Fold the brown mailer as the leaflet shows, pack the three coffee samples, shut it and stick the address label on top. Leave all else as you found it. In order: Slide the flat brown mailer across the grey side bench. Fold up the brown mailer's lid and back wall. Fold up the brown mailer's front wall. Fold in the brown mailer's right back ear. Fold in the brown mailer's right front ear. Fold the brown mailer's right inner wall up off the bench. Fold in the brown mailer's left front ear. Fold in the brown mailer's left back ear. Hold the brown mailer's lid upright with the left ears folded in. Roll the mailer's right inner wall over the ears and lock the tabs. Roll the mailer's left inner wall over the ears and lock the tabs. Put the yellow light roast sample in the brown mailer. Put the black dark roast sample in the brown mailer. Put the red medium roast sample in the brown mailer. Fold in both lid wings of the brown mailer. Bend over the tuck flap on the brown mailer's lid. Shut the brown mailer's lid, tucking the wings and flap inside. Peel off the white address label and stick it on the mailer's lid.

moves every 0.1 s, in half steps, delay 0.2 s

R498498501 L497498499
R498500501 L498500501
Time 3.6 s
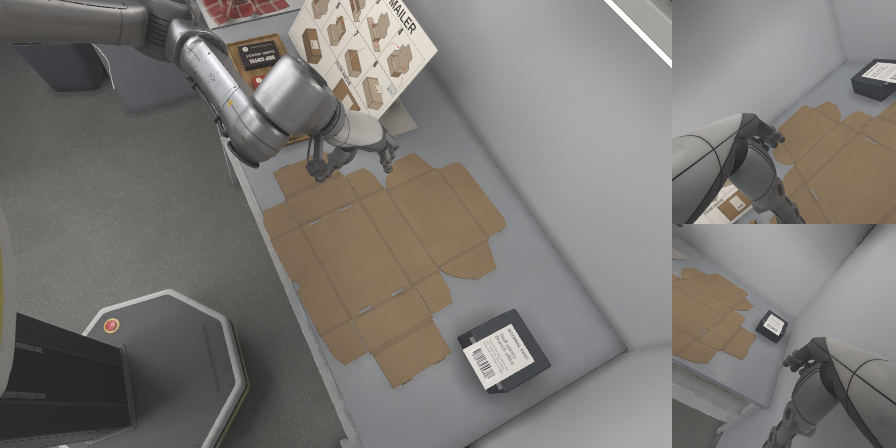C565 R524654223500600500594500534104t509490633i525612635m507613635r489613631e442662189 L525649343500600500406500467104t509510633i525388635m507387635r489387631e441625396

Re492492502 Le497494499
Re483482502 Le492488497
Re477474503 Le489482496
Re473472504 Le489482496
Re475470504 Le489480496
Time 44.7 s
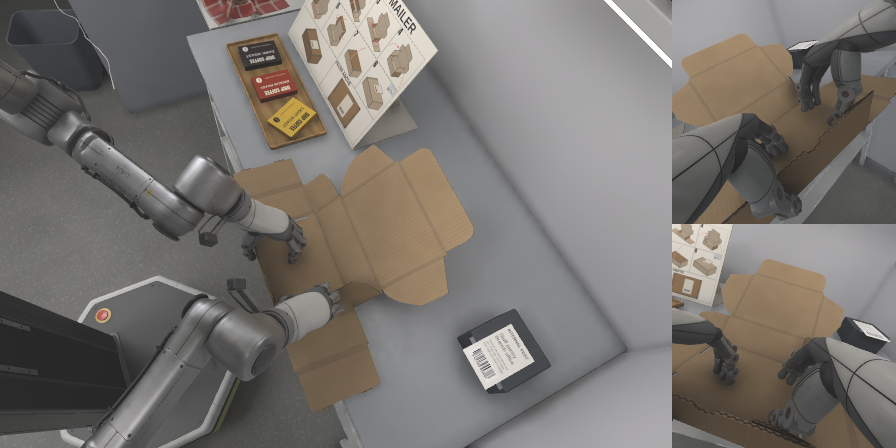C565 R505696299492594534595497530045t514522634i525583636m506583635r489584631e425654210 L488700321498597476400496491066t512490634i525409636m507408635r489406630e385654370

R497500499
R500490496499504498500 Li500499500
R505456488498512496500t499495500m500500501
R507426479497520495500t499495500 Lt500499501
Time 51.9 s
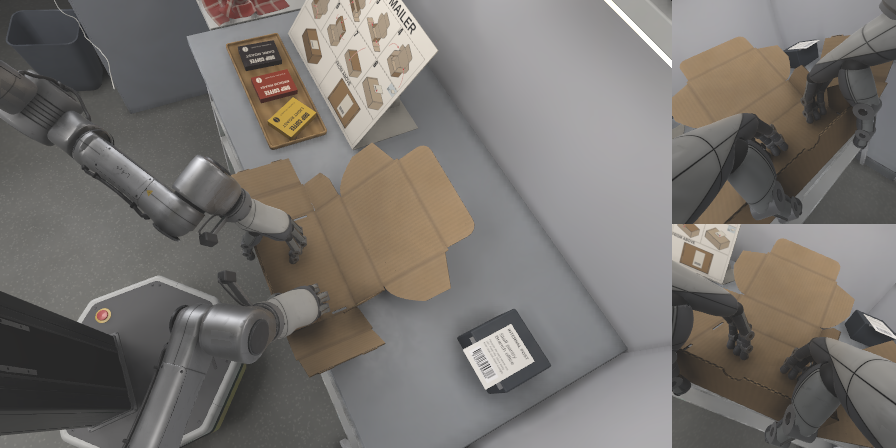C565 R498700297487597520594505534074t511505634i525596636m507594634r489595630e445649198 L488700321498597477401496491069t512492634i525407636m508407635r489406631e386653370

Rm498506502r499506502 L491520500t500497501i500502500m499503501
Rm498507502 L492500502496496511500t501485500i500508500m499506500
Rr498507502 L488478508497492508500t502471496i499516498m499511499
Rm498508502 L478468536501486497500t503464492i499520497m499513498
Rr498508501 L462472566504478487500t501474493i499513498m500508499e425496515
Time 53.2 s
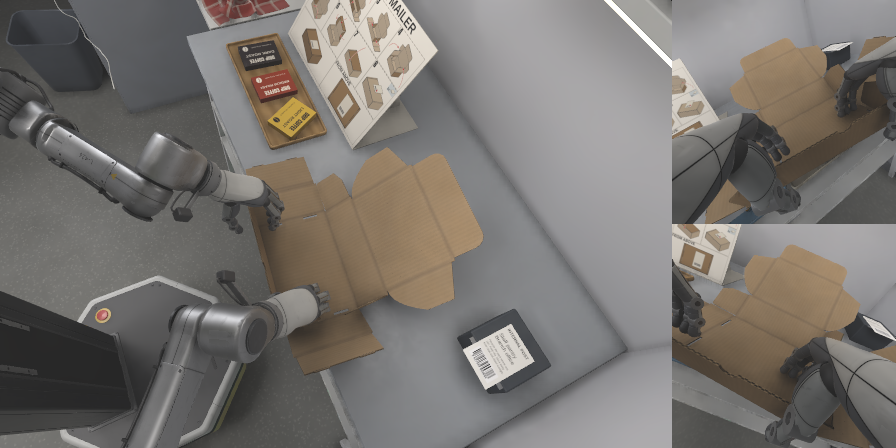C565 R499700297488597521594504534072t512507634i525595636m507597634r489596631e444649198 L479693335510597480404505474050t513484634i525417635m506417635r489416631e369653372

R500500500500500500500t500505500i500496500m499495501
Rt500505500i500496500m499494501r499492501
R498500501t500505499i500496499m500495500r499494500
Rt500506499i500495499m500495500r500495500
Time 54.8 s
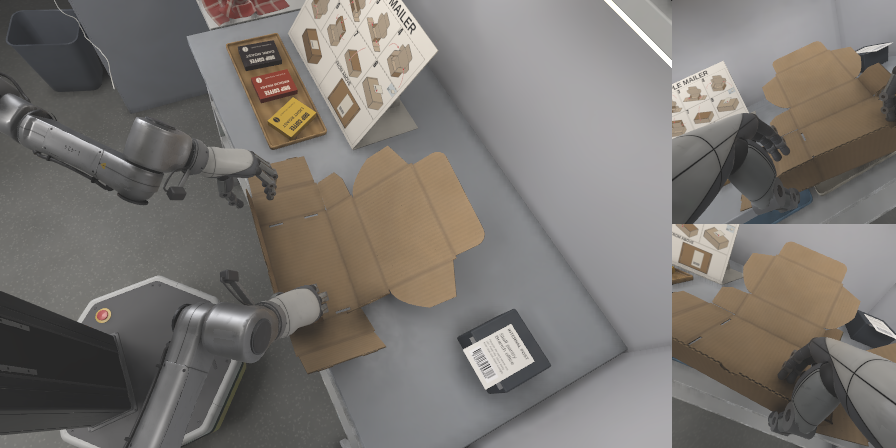C565 R499700297486597521594506534048t513519634i525582635m507585634r489582630e445649198 L479691350523596485409515462049t513482634i525417635m506417635r489416631e361651374

Rt498487500i500514500m499512501r499516501 L550508453490500503500t500497500
Rt499497500i500503500m499502501r499506501 L533508436490500503500
R489522496500500509500t499496500i500504500m499505502r499509502 L516508434492500502500t501497500e527510464
R494522496t500497500i500502500m499507503r499510501 L504506453495500503500t500498500e511506477
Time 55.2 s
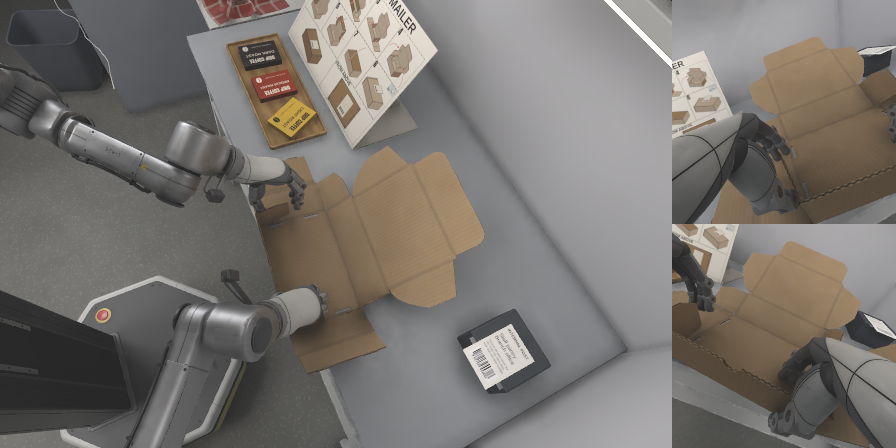C565 R499700297487597520594506534053t513516634i525586636m507586634r489582630e445649198 L493694345519595477408509461050t513483634i525417635m506417635r489416631e375653371

Rt499492500i500508500m499512503r499515501 L498504483498500501500
Rt499492500m499513503r499517501
Rt499494500m499514503r499518501 Lt500501500
Rt499496500m499515503r499518501 Lt500502500
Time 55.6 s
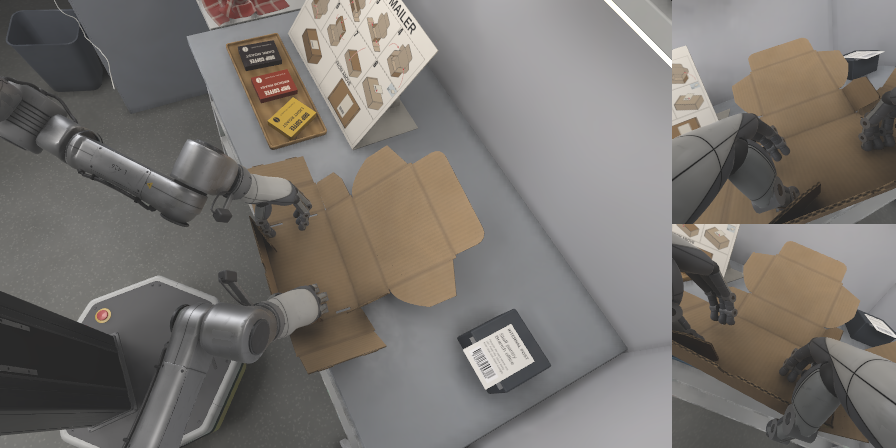C565 R498700297486597521594506534066t512508634i525593636m507589634r489586629e444649198 L495695335518595473408506461046t514479634i525417635m506417635r489416631e379655366

Rt500498500m499515503r498518501
R503502501500500500500t500500499m499516503r498518501 Lt500502500
Rt500502500m499516502r498518500 Lt500502500
Rt500503500m499512500r500501500
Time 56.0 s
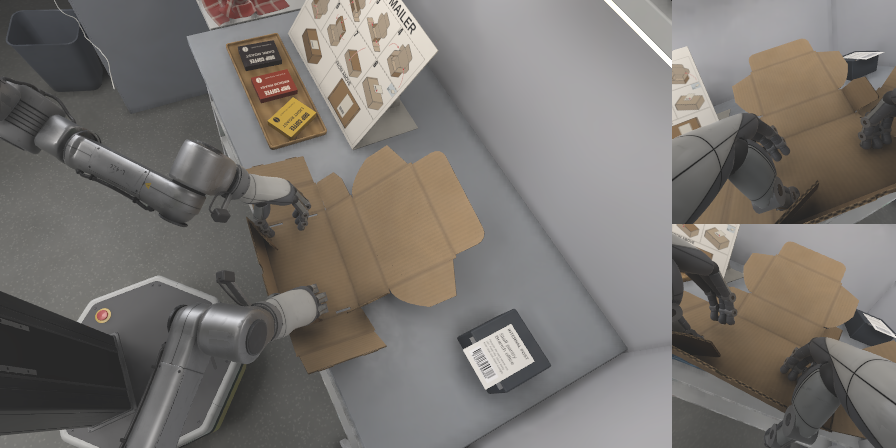C565 R498700297487597520594505533077t511502634i525596635m507594635r489599631e443649198 L494695335518595473408506461047t514480634i525417635m506417635r489416631e378655366

Rm499508500r501490501
Rt500503500m499506500r501488501 Lt500502500
Rm499505500r501492500 L496500497
R499518498499500507500m499503501 L488504477496500502500
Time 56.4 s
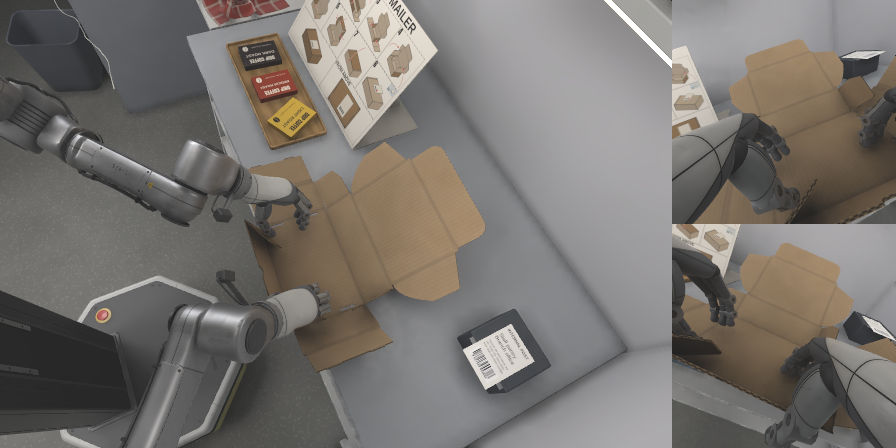C565 R498699297488597521594504533078t511504634i525596635m506602636r488603631e443649198 L495695336518595473408506461048t513481634i525417635m506417635r489416631e378655366

R499530498497498513500t500501501m499502501 L479506459493500504500
R496532496m499502501 L487502493497500504500
Rt500503501m499502502 L504498543501500506500
Rm498500502 L515494575504500507500
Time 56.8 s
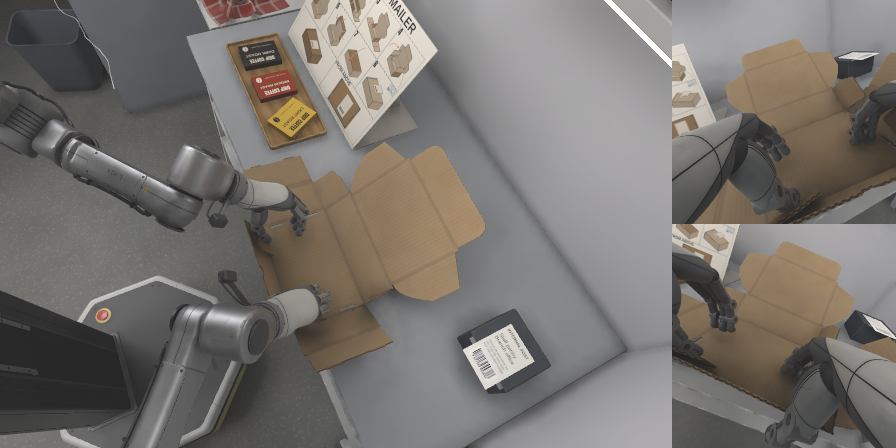C565 R499700297487597521594506534079t511503634i525596635m507600634r489597631e444649198 L492695331517594470408504461046t514479634i525417635m506417635r489416631e377655364

Rr498500501 L516492581504500509500t500502500
Rm498499503 L509488585504500513500t500500499e523478569
Rm498499503r498501502 L502484589504500518500t500499500e527470576
L498484590504500521500
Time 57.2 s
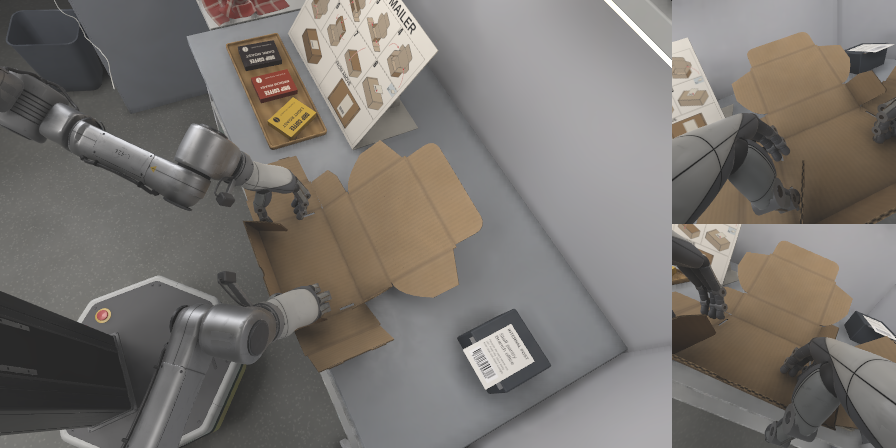C565 R499700297488597521594505534076t511506634i525596635m507600634r490596630e444649198 L494695344512595472408500461049t513483634i525417635m506417635r489416631e380653372

Rt500501499m497498503 L500486589504500521500
Rr498502501 L522500574502502517500
Rm497498503r497503501 L546520555501500511500
Rt500499500m498497503 L556530546500500504500
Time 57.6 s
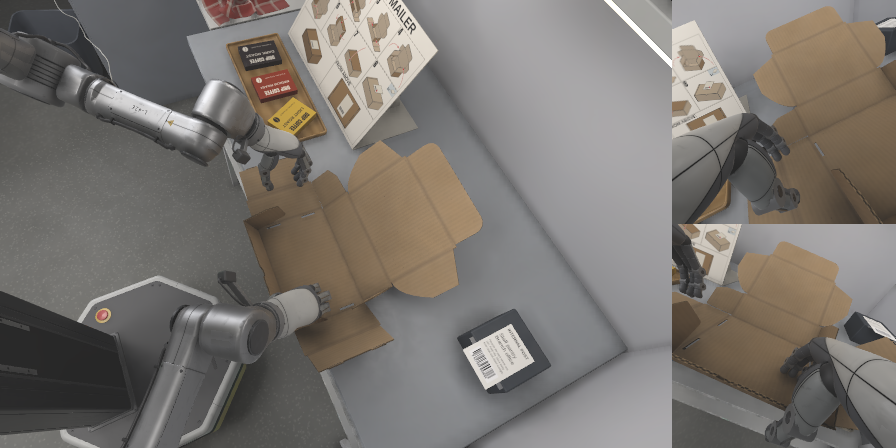C565 R499700297488597521594504534075t511507634i525596635m507599635r489595631e444649198 L493692366497597475409487461049t513482634i525417635m506417635r489416631e388645390

Rr498504501 L555530538499500503500
Rm498497503 L547518496
Rr498505501 L535502449
Rr498506501 L503478438501500497500
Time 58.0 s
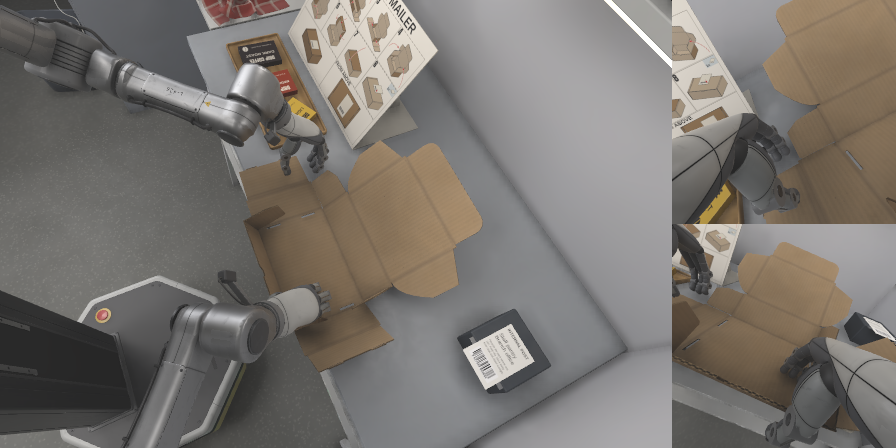C565 R499700298488597521594504534075t511506634i525596635m506598635r489595631e444649198 L503697374493596474409483462048t513482634i525417635m506417635r489416631e396643392

Rt500500501m499497502r498507501 L470460453499498494500e466512495
Rr498507500 L458458456498498487500i500501501
Rm499496502r498508500 L463464449496500487500
L479476437496500488500
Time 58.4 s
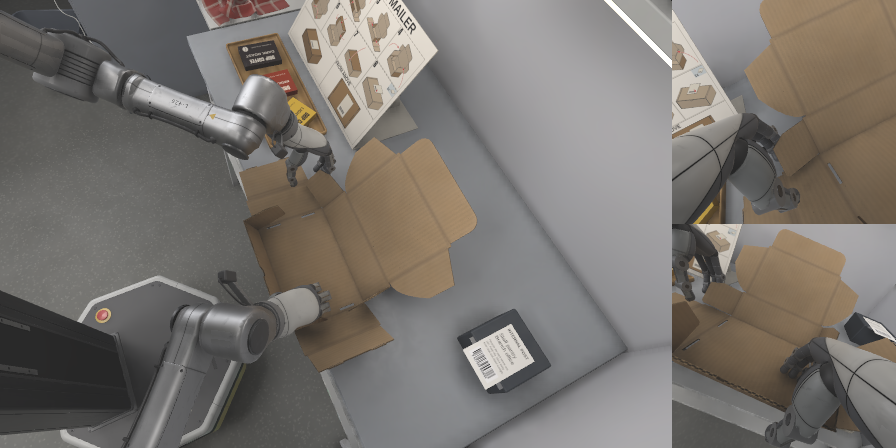C565 R499700298488597521594504534075t511505634i525596635m506598635r489594632e444649198 L504693365495596473409484461049t513482634i525416635m506417635r489416631e397645387

Rm499494502 L496488430496500488500
Rt500500499r498508500 L511502428496500488500i500503500
L522516433497500490500i500502499
Rm499493502 L531530446496500488500
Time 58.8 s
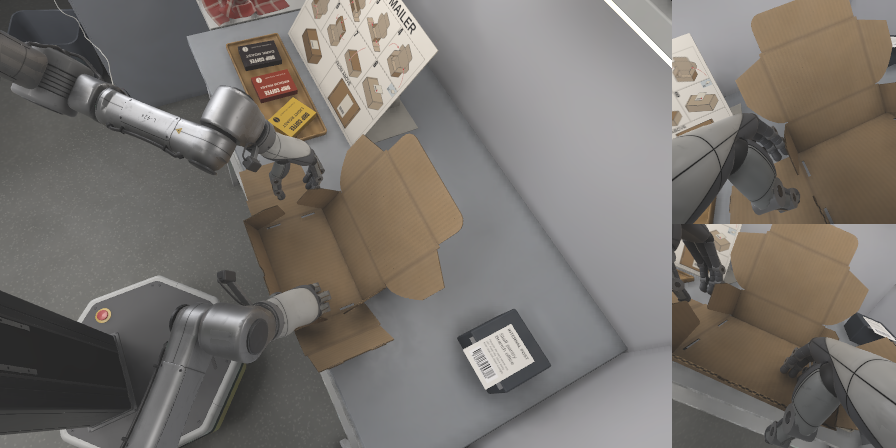C565 R499700297488597521594504534076t511505634i525596635m506599635r489595631e444649198 L500688352505596471408493461049t513482634i525416636m506417635r489416631e390649381

Rr498509500 L534540461496500488500
Rm498492502 L529534477
L522524491i501499500
Rr498509500 L513514498
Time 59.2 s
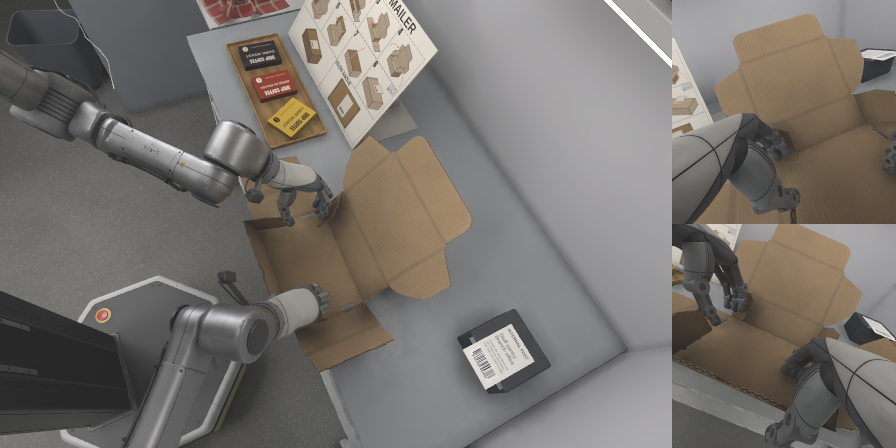C565 R499700297488597521594504534076t511505633i525596635m507599635r489596631e444649198 L507694339513594469408500461047t513481634i524419635m506417635r489416631e393653369

Rm498491502 Li500499500
Rr498510500
Rm498491502 Li500499501
Rt500501501m498490502 Li500498501
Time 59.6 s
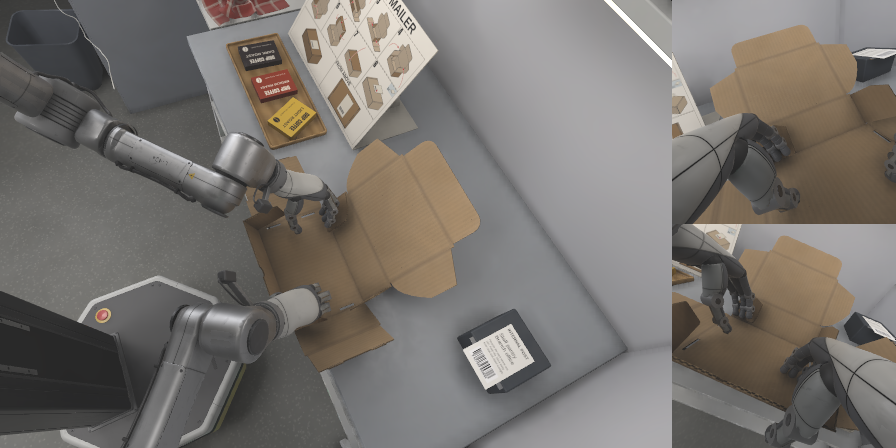C565 R499700297488597521594504534076t511505633i525596635m507598635r489596631e444649198 L509696339513594469408500461048t513482634i525418635m506417635r489416631e394653369

hold
L503502501
L504502500
Rm498489502
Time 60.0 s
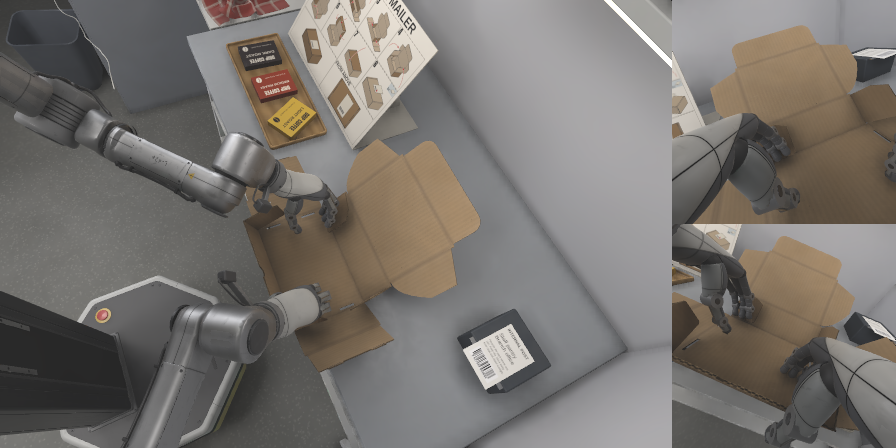C565 R499700297488597521594504534076t511505634i525596635m507598635r489598631e444649198 L509696339513594469408500461048t513482634i525417636m506417635r489416631e394653369

hold
hold
Rt500501499m498489501r498507500 L484474508487506506500t500503500i500495499m500497500r500497500e496488542
Rm498488501r498506500 L469446518478512513500t499506500i500491499m500494500r500494500
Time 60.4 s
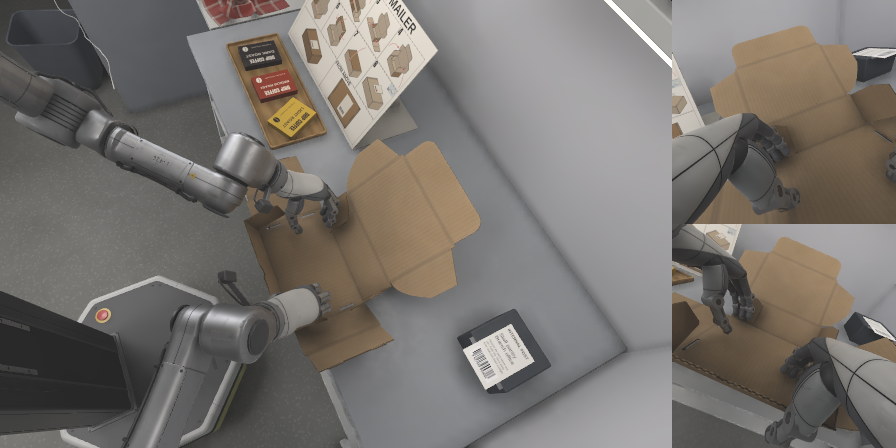C565 R499700297488597521594504534076t511505634i525596635m507598635r488599631e444649198 L509697339513594469408500461048t513482634i525417636m506417635r489416631e394653368

L467438523471514514500t499507500i500489499m500493500r500493500
L473444522470514513500i500494500
Rr499506500 L487450522470512511500i500499501
L496458524468510507500i500502501
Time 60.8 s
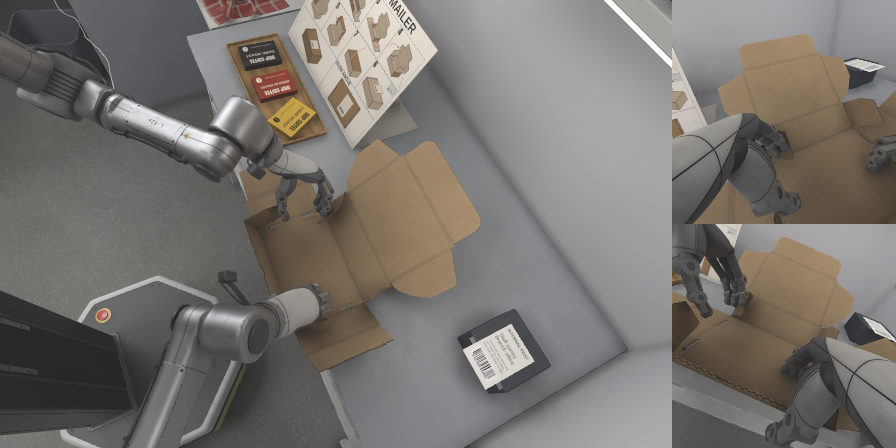C565 R499700298488597521594504534074t511506633i525596635m507597635r488598631e444649198 L502685342502587451406485471064t512488634i525407635m506410635r489409631e393648384

Rr499505500 L502462526464510504500i500502500
Rm498488501 L504464527465508502500
Rt500499501 L508474521467502496500
Rr499505501 L512486510469496491500
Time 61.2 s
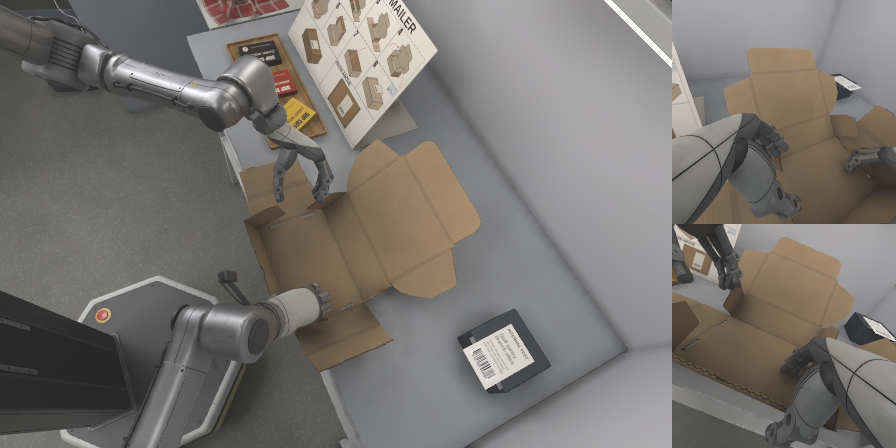C565 R499700298488597521594504534074t511506633i525596635m507597635r488598631e444649198 L502677346495575434405477481064t512489634i525409635m506409635r489409631e393643392

L514498502471490487500
Rt500501500 L517504498474488484500
L517506498473486482500
L517508498473486482500
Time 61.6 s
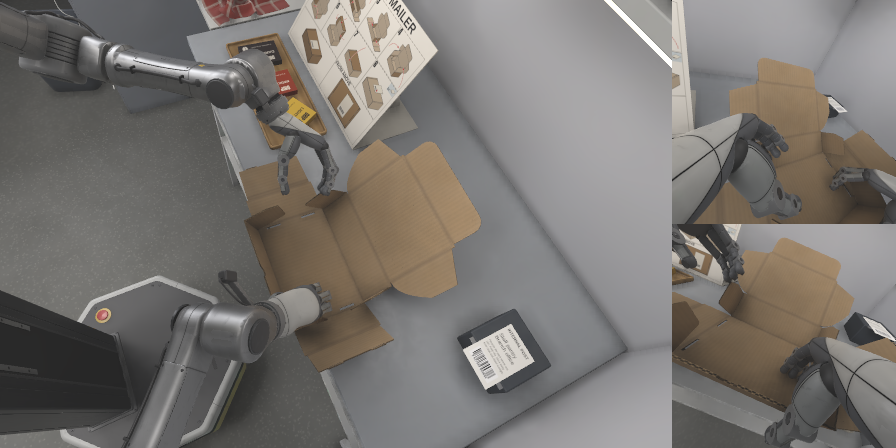C565 R499700297488597521594504534076t511504634i525596635m507597635r488598631e444649198 L505674348505556417403481482064t512489634i525409635m506409635r489409631e390643393

Rt500501500r499504501 L515510499475486481500
Rm497487501 L513512498476486479500
Rr500504501 L508516498479486477500
L507518496483486475500
